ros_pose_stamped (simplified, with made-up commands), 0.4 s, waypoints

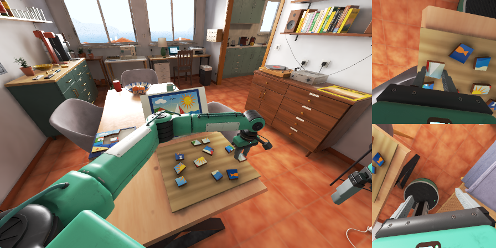R 425 -288 252, 0 0 -100, 0 -100 0, 110. L 657 -25 67, 0 0 -100, -70 72 0, 41. Base. Camera 135 34 578, 74 34 -58, 41 -91 0
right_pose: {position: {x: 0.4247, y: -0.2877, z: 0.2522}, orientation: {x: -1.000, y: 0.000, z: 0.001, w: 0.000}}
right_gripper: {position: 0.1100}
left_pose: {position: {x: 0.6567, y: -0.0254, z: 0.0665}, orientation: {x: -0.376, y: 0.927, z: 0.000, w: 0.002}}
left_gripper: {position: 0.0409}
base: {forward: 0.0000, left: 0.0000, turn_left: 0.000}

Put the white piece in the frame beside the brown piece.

right_pose: {position: {x: 0.4246, y: -0.2869, z: 0.2525}, orientation: {x: -1.000, y: 0.000, z: 0.001, w: 0.000}}
left_pose: {position: {x: 0.5744, y: 0.1149, z: 0.0729}, orientation: {x: -0.372, y: 0.928, z: 0.000, w: 0.003}}
left_gripper: {position: 0.0287}
